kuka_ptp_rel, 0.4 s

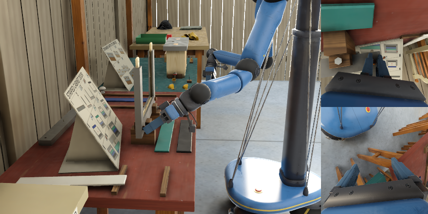R joints 28 -13 111 34 -108 -8, 341 -221 0, 8 56 -83, 19 81 56, 94. L joints 53 30 61 44 -52 -78, 580 680 87, 82 18 -55, 0 95 31, 15. Torso joints 594. Base. Camera 403 1893 555, 10 -95 -30, -99 -10 -1

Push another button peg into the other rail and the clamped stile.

L: PTP_REL {A1 0.02, A2 -0.03, A3 0.05, A4 0.03, A5 0.01, A6 -0.02}
L: GRIP(33.6)
